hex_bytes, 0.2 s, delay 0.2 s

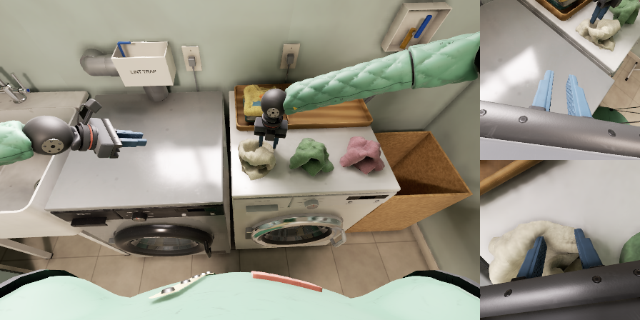R 109 696 535, 0 100 0, 99 0 -14, 42. L -293 523 421, 64 62 45, 58 0 -82, 20. Base. Head 0 56. Camera 722, 0 83 55, 100 0 0

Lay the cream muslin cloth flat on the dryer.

8027F78378008008009F6800800800800800800D17800800800800800
